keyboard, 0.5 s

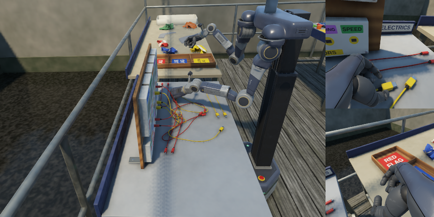R 181 565 1840, -50 79 -36, -61 -3 79, 14, tips 17 27 106, 17 68 108, 6 43 74, -10 41 66, -21 39 60. L 66 780 1442, -4 75 66, 100 3 2, 16, tips 15 -25 125, 15 -68 125, 6 -44 75, -10 -40 66, -21 -39 60. Base. Camera 809, -2 53 85, 100 3 0

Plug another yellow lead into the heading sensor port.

R> x1 L> a1 f16 w6 thumb -1 0 -1
